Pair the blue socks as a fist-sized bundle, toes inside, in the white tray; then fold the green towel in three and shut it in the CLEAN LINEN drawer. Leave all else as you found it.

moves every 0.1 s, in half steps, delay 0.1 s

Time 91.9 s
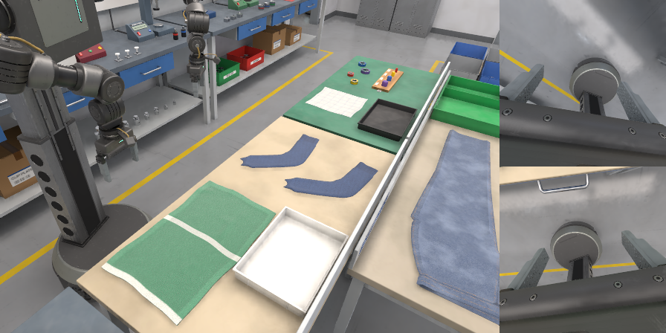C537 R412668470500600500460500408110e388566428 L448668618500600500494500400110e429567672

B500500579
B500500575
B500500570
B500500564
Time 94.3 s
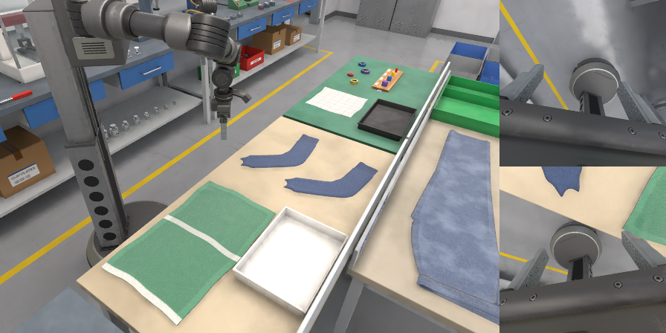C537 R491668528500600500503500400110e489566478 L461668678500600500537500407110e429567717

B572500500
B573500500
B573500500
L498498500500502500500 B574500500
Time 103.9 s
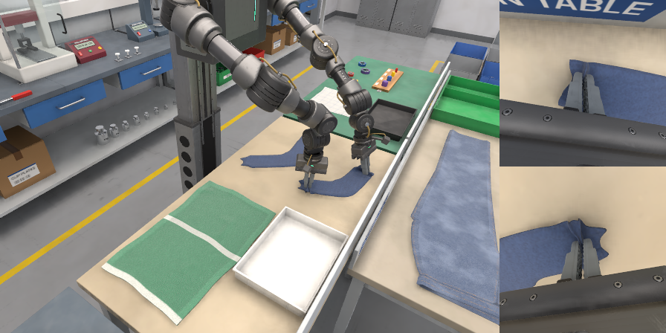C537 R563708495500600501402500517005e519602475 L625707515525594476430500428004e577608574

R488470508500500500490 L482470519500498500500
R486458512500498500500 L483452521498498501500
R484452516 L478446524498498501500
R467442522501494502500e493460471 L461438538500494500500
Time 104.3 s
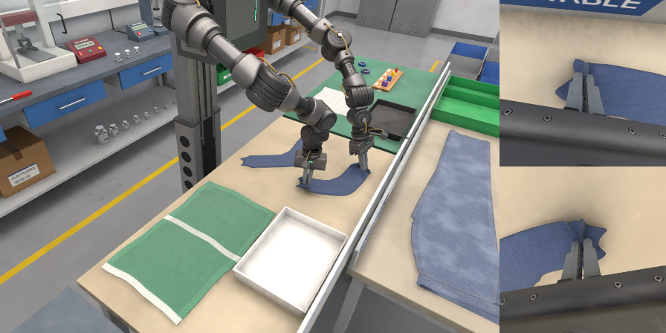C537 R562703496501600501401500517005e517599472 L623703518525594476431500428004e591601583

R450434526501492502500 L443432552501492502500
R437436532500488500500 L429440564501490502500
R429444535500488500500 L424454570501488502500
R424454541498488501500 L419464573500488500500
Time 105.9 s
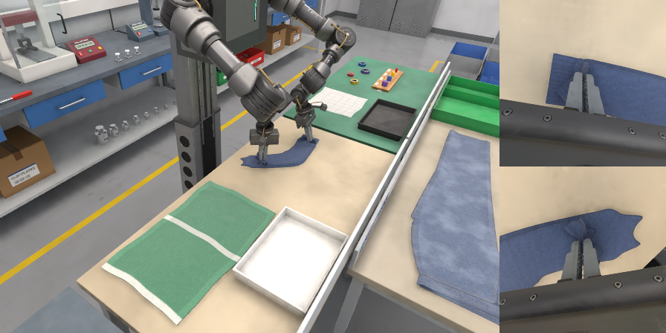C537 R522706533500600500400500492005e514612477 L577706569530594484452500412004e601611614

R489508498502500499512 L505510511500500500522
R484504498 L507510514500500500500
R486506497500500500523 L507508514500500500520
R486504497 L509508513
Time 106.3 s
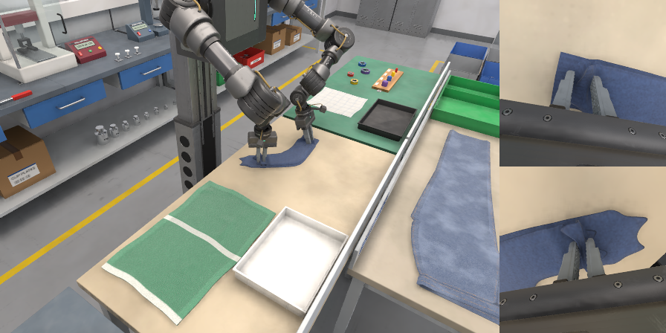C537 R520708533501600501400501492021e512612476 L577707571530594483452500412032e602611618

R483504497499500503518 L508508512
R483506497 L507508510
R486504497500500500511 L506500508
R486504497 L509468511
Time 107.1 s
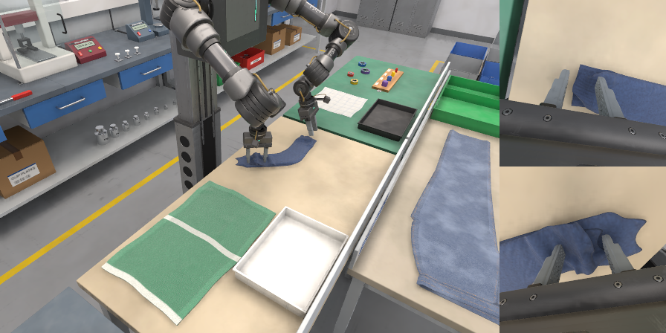C537 R515708532501600501400501492057e510614475 L583695578530594483452500412040e609600626

R508504502499500503490 L558444572
R513504501501500502490 L559446574
R514504500500500500490 L554450567
R512504499500500500490 L533468543
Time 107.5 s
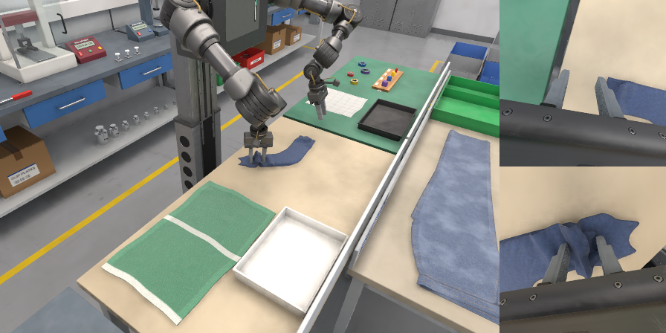C537 R517708532500600501400500491037e511613475 L594683593530594483452500412040e614589648

R512504499498500501490
R511504498499500503490
R513504498501500502490
R513504498501500502491
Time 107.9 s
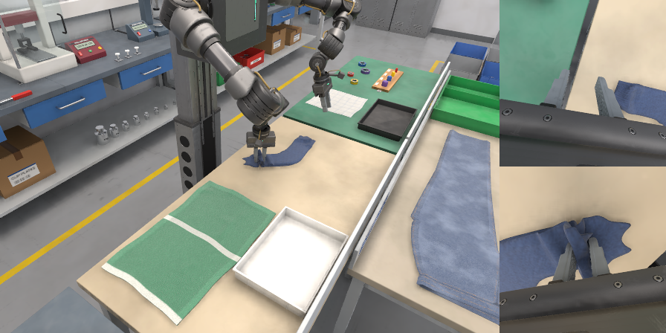C537 R520708533500600500400500491017e512613476 L597680597530594483452500412040e613587652

R513504498500500500492
R507504500
R504504499500502500495
hold
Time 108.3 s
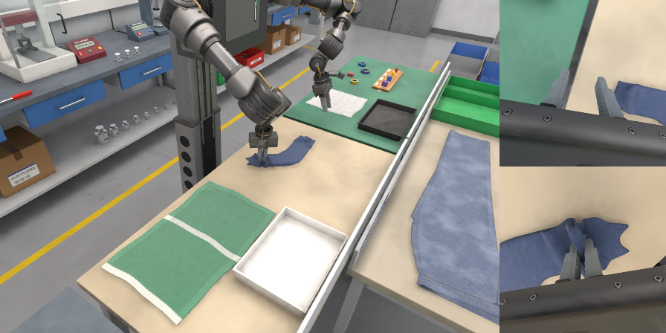C537 R522708533500600501400500491006e513612477 L597680597530594483452500412040e613588651

hold
hold
hold
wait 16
R516466494502494499500e517468493
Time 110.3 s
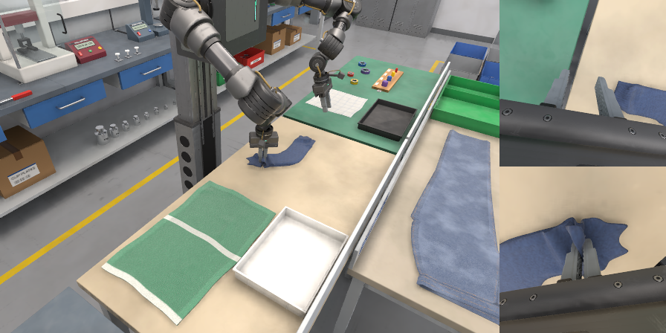C537 R522708533500600501400500492005e513612477 L597680597530594484452500412040e613588651

R533428492503486498500
R555410500508472494500
R565418512512460492500
R576430524512454489500
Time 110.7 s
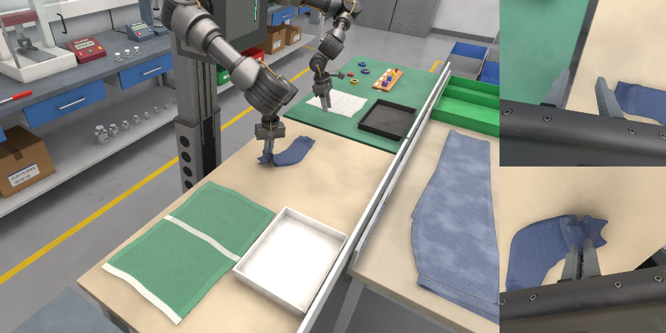C537 R531693533503600506403505475005e518600473 L597680596530594484452500412040e613588651

R583444534513452487500
R588462545512452485500
R589478554511454483500
R586500561509454482500e529498541
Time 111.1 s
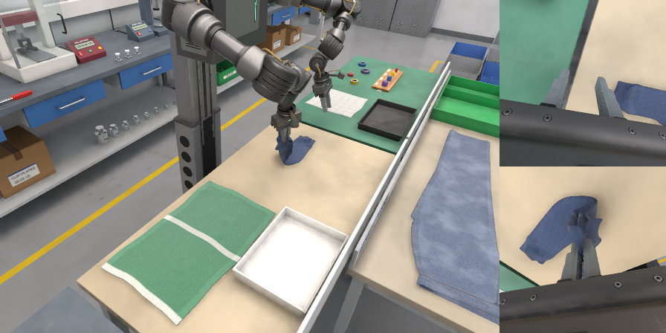C537 R549684541509598516418517445005e524593476 L597680596530594484452500412040e614588651

R581520564511454481500e524512544
R568542563510454479500e517528544
R551562559510458479500
R529582551505468482500
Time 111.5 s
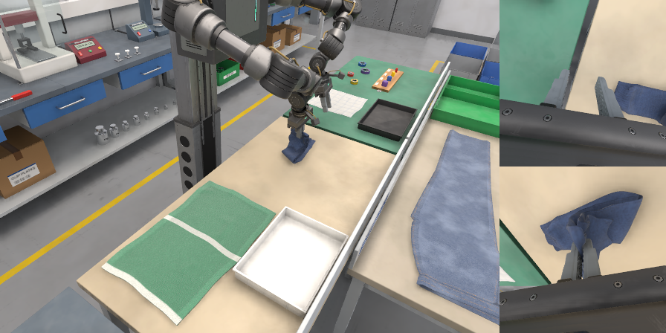C537 R563692554515595527442531424005e528598486 L597680597530594484452500412040e614588651

R511586538504480488523
R500558522
R498524508
R498504501499500498500
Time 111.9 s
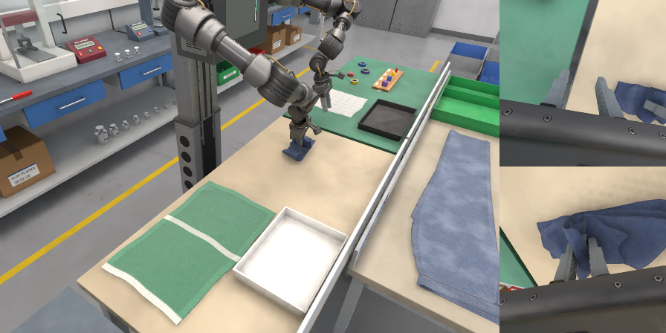C537 R565703560517594530451535420028e527606492 L597680597530594484452500412040e614588651

R496500498
R495490496
R494476492
R492452484
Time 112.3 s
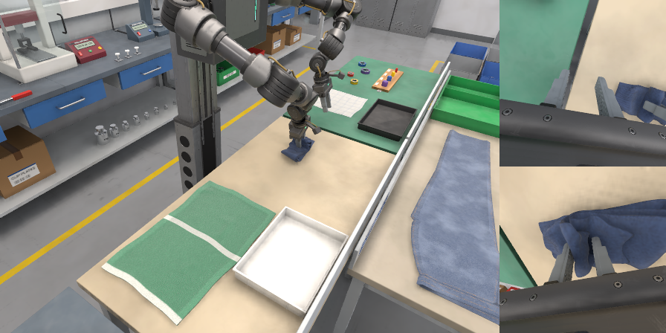C537 R564701559518594530451534420028e527605490 L597680597530594484452500412040e614588651

R485436477498500501534
R468454466488500508500e511452481
R453484462475500517500
R452516460462500525500
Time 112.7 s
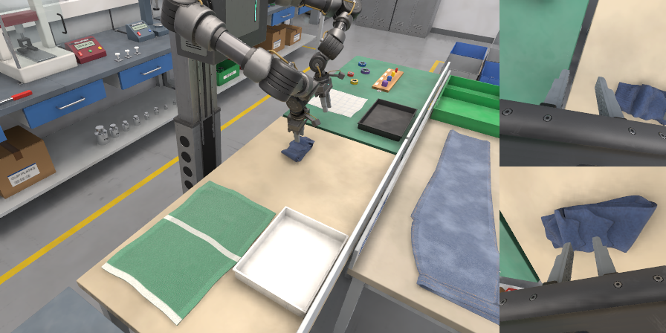C537 R558692553513597522450526417045e529597487 L597680596530594484452500412040e613588651

R461534463456500527500 L501500502
R477528477467500519500
hold
R498502497497500502500
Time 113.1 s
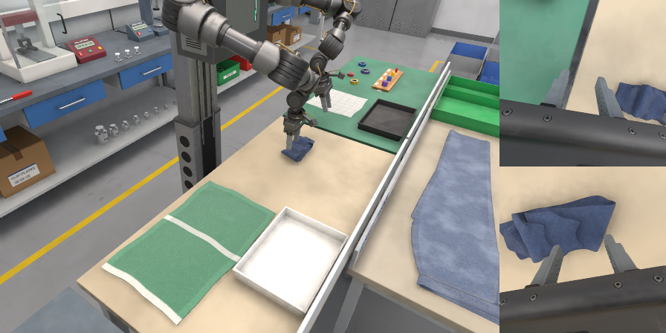C537 R554697548501600501448501415062e534596497 L598680597530594483452500412040e613588651

hold
hold
hold
hold
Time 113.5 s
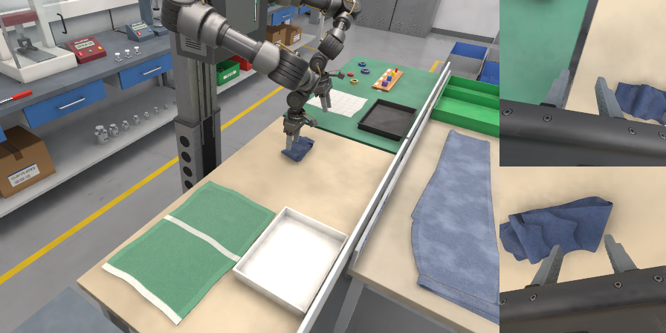C537 R553697547500600501448501415062e534596498 L597680596530594484452500412040e614587651

R501500504
hold
hold
hold
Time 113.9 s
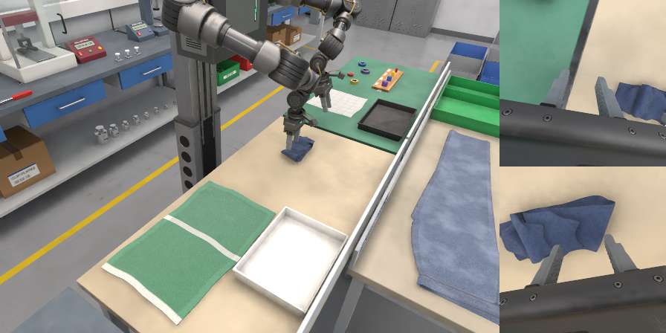C537 R553697548500600501448501415062e534596499 L597680596530594484452500412040e614587651

hold
hold
R507528493502496499500
R514552486503494498500
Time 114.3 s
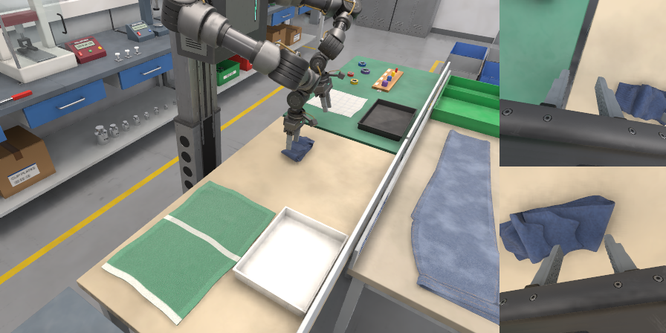C537 R554698548500600501449501414062e534597499 L597680597530594483452500412040e614587651

R510552486
R504534492
R501522497
R500516500
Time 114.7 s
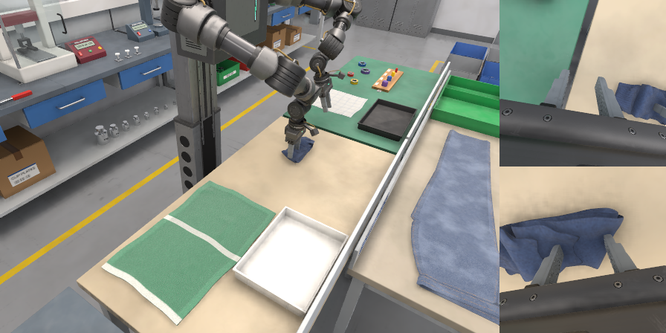C537 R555706546501600502450502413062e532601499 L597680596530594484452500412040e614587651

R500512500
R500510500500500500490
R502510503498500501490
R504510509498500501490
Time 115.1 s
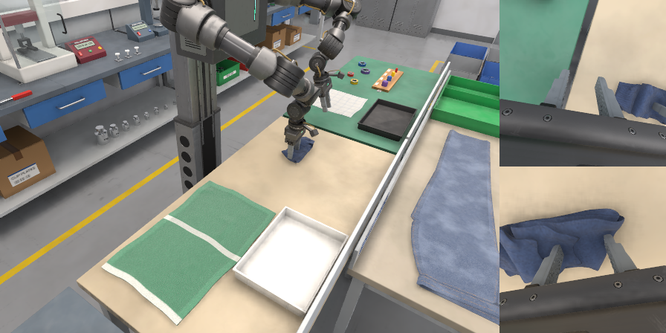C537 R556707546502600503451503413052e532602500 L597680596530594484452500412040e613588651

R505510511498500501490
R506510513500500500490
R507510514500500500490
R506510513499500503490
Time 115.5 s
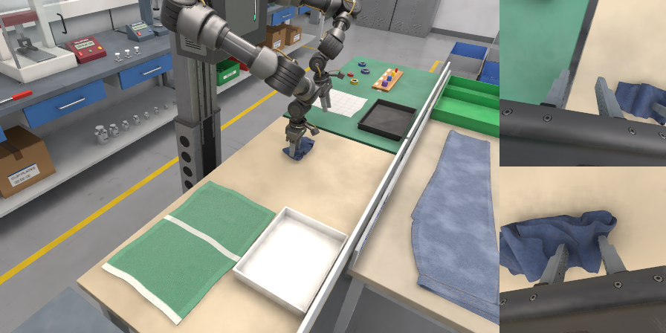C537 R557707549502600502451503413042e533603502 L597680597530594484452500412040e613588651

R506510513499500503490
R506510513498500501490
R506510513498500501490
R506510513498500501490
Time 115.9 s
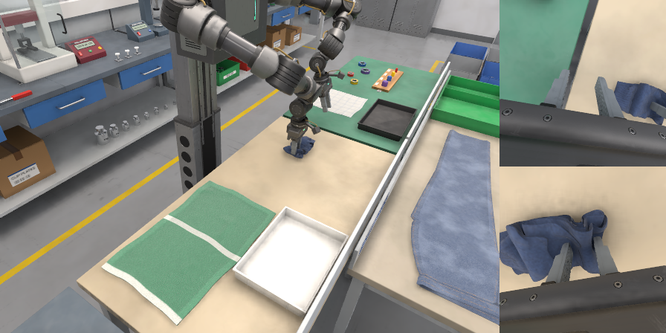C537 R559707551502600502451503413028e534603505 L597680597530594483452500412040e613588651

R503512508500500500490
R499512503500500500490
R498512501501500502490
R500512500499500503491
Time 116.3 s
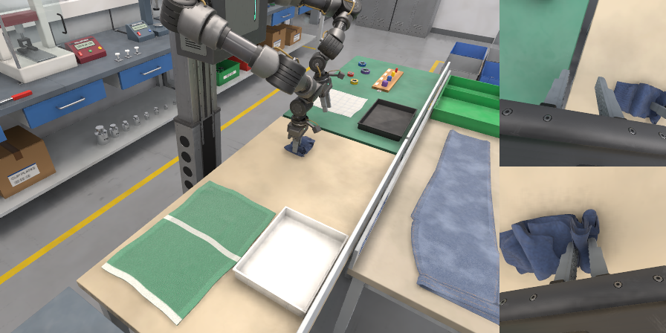C537 R559707552502600502451503413015e534603506 L597680596530594484452500412040e613588651

R498512501498500501492
R497512499498500501493
R497512499500500500493
hold
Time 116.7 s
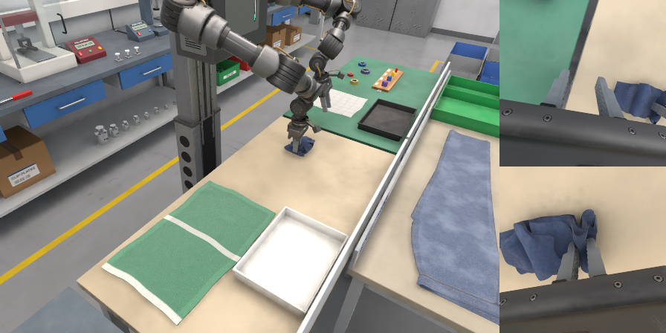C537 R559707552502600502451502413014e534603506 L597680597530594483452500412040e613588651

hold
hold
hold
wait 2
R483508475
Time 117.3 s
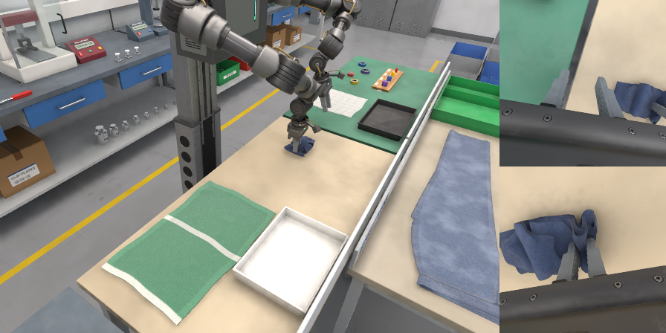C537 R559707552502600502451503413014e534603506 L597680597530594484452500412040e614587651

R468504449
R462502432
R464492435
R480462463
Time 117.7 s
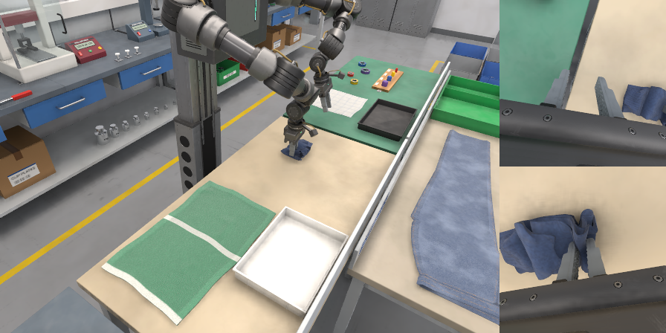C537 R553706541502600502451503413013e530602494 L597680597530594484452500412040e613588652

R497430499
R517416532
R527424552
R536462565
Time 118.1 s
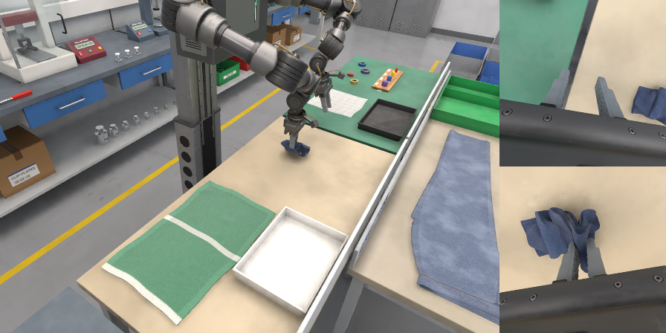C537 R555691545502600502451503413013e534593494 L597680597530594484452500412040e614587651

R540502567
R530546552
R520570534500502500510
R514558524500502500509
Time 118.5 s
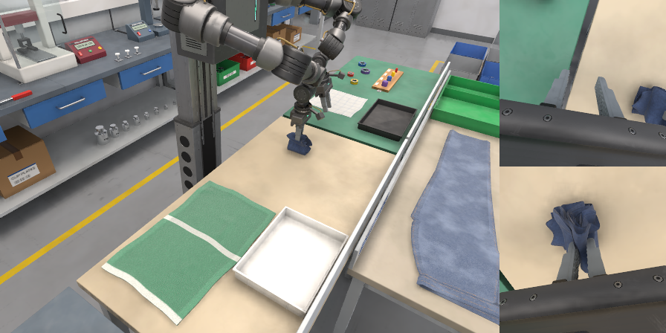C537 R561697556501600502450502413022e537597508 L597680597530594484452500412040e614587651

R513528523502500499515
R515508526
R518506534e500516536
R520500537e500516540
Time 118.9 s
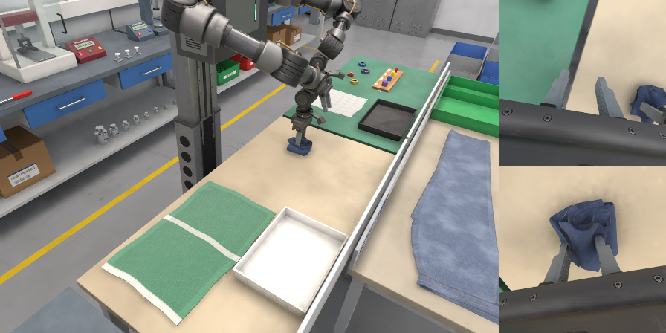C537 R565701562501600503450503413037e537601515 L597680596530594484452500412040e614587651

R519490533
R511464517
R500444500499500498540
R493444486499500498540
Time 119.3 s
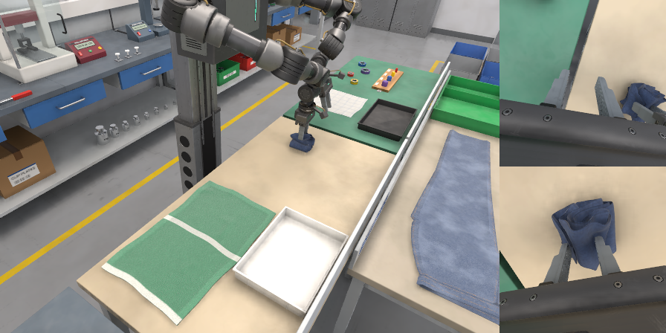C537 R567695566501600502450502413037e538598518 L597680597530594483452500412040e614587651

R489454481500500500540
R486468476500500500540
R484476472500500500540
R481484467500500500539
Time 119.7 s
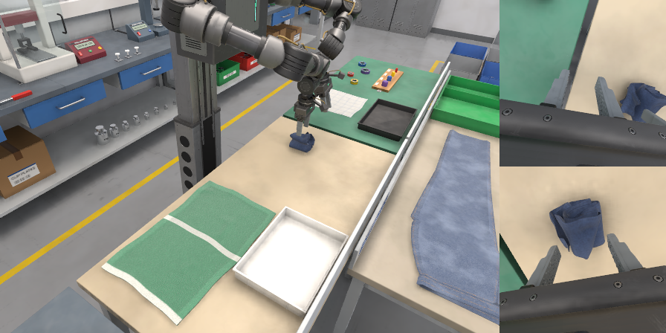C537 R564687561502600502451503413082e539594510 L597680596530594484452500412040e614587651

R481492467
R486498478
R495500489
hold
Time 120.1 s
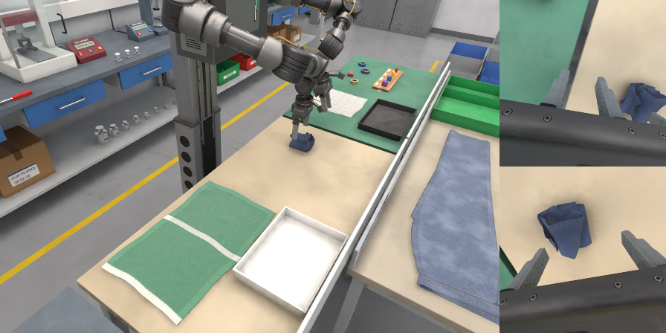C537 R562686557502600502450503413110e537594505 L597680596530594484452500412040e614587651

hold
hold
hold
hold
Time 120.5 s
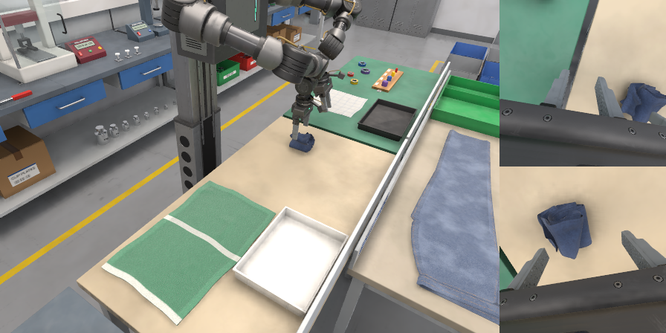C537 R562686557502600502450503413110e537594505 L597680597530594484452500412040e614587651

hold
hold
R499500498
hold
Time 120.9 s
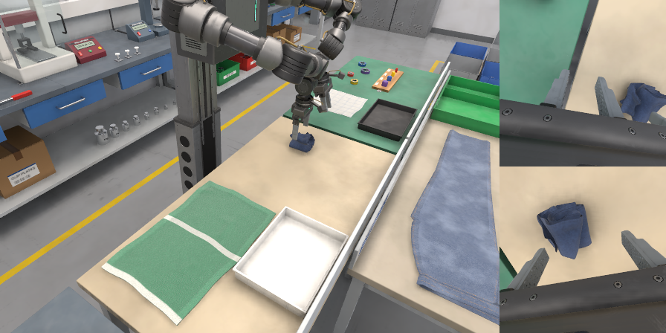C537 R562686557502600502450503413110e537594505 L597680597530594484452500412040e614587651

hold
hold
hold
Re493520500
Re488530496
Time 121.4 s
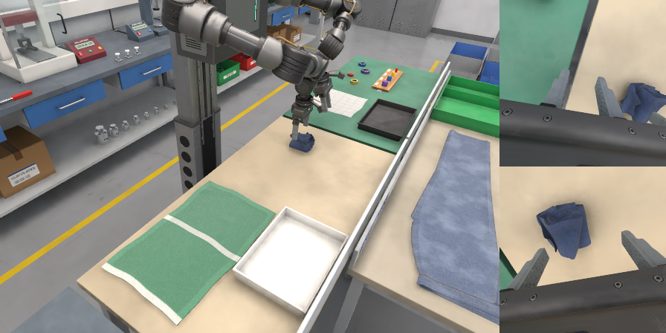C537 R562686556502600502451503413110e537595504 L597680596530594484452500412040e613587651

R504508509
R519526526498500501500
R530544538
R528556539498500501500
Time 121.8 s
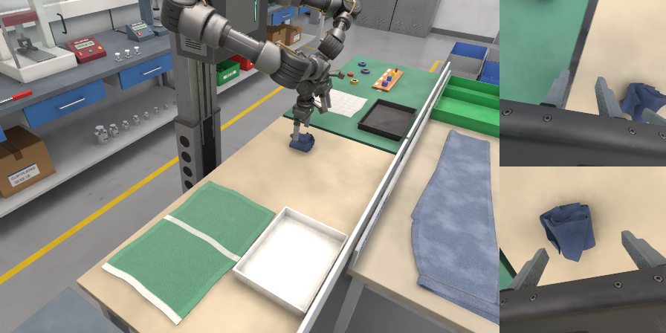C537 R565691560501600502450502413110e537600511 L597680596530594484452500412040e613587651

R520566527498500501500
R508572512498500501500
R501566502
R499550498499500498500e483536521
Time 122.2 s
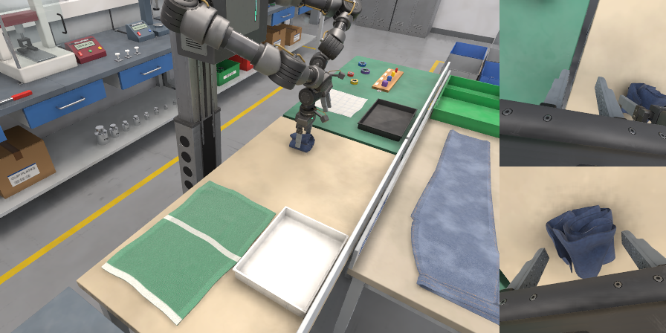C537 R567705564499600500450500413110e535607522 L597680597530594484452500412040e614587651

R499530498e486528512
hold
R500504500
hold
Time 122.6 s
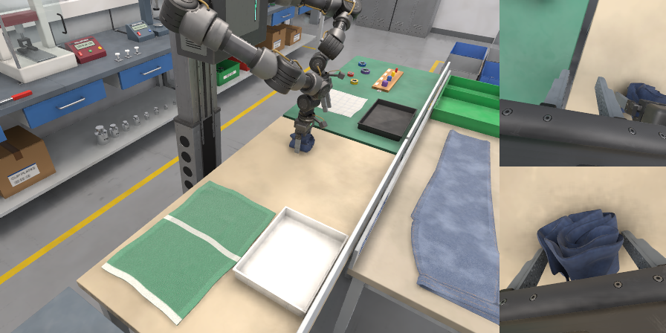C537 R567709564500600500450500413110e533610523 L597680597530594484452500412040e613587651

R499502498500500500460
R499502498500500500460
R499502498500500500460
R499502498500500500460
R500502500500500500460
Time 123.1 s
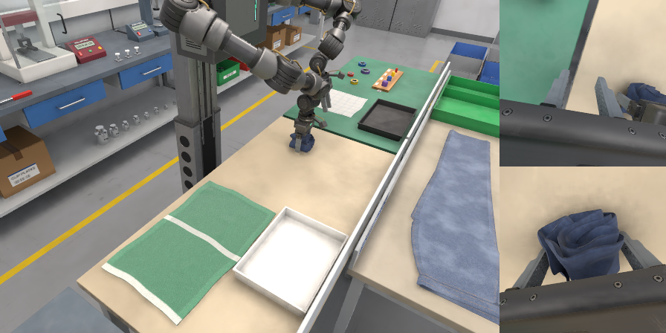C537 R567709564500600500451500413092e533610523 L597680597530594484452500412040e613587651

R500502500500500500490
R500502500500500500490
R500502500500500500490
R500502500500500500490
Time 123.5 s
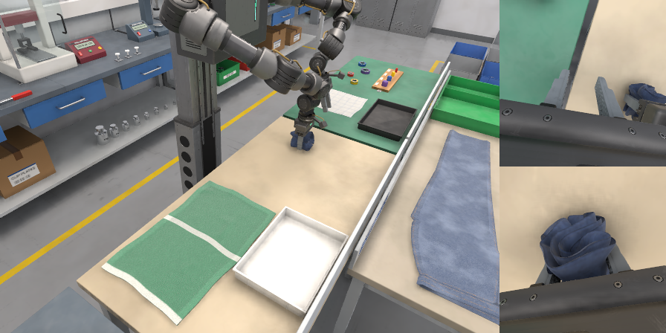C537 R567709564500600500451500413047e533610523 L597680597530594484452500412040e613587651

R499502498500500500490
R499502498500500500490
R500502500500500500490
R500502500500500500490
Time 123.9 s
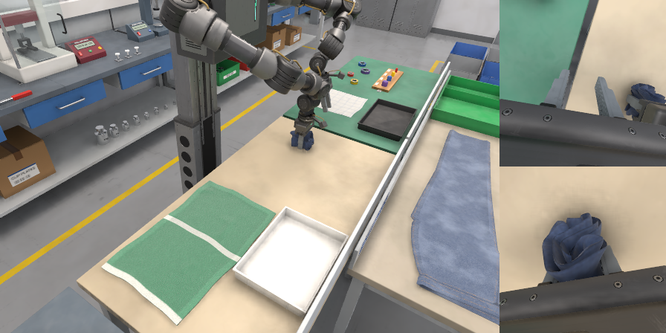C537 R567709564500600500451500413034e533610523 L597680596530594484452500412040e613587651

R500502500500500500490
R500502500500500500490
hold
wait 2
R500502500500500500490
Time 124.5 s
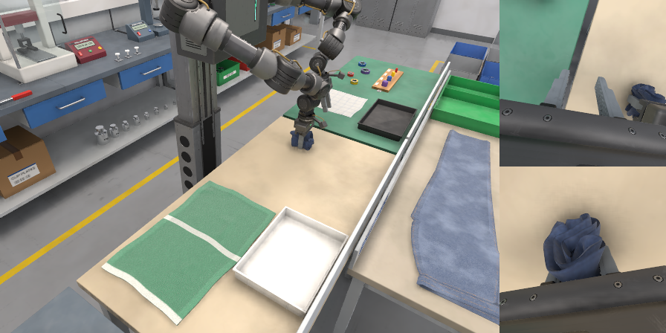C537 R567709564500600500451500413032e533610523 L597680596530594484452500412040e613587651

R500502500500500500490
R500502500500500500490
R500502500500500500490
R500502500500500500490
R500502500500500500490
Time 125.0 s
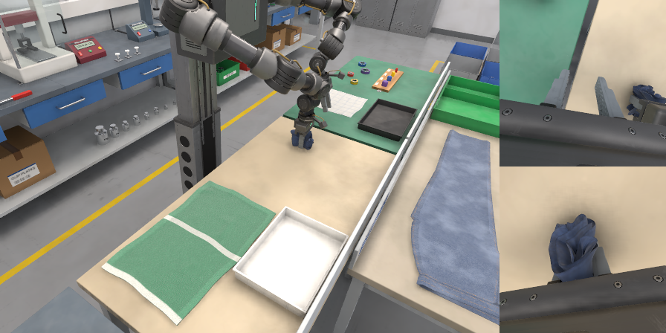C537 R567709564500600500451500413022e533610523 L597680597530594484452500412040e613587651

hold
R500502500500502500490
R500500500500502500490
R500498500500500500490
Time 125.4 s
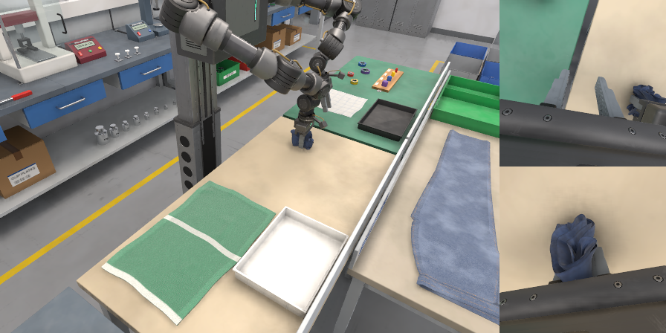C537 R567709564500600500450500413020e533610523 L597680597530594484452500412040e613587651

R500488500
R500472500
R500446500
R500416500
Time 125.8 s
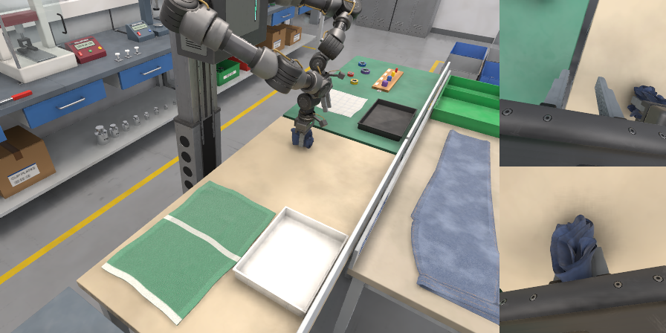C537 R567705564500600500450500413019e534607520 L597680597530594484452500412040e613587651

R503394501e525436469
R503384501e533410473
R500406500e529412483
R498448501e516450494
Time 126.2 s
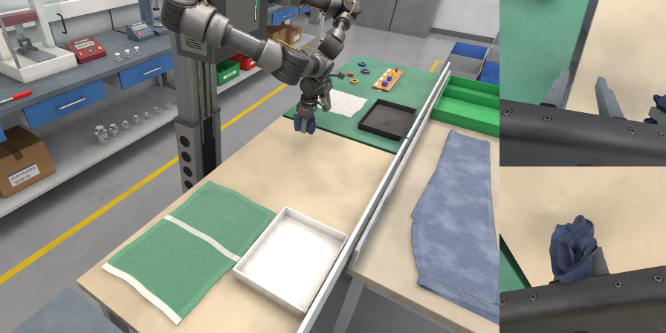C537 R568686564501600500450500413019e539597516 L597680596530594484452500412040e614587651

Re504484499
hold
hold
R496498455e498478461
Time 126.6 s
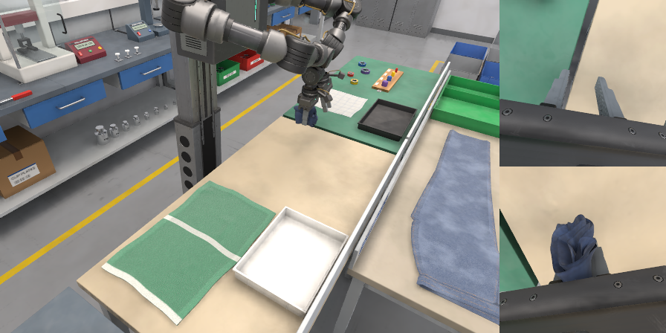C537 R568680564500600500450500413019e541590515 L597680597530594484452500412040e614588651

R492498412e490468420
R489496385
R487498386
R489498385
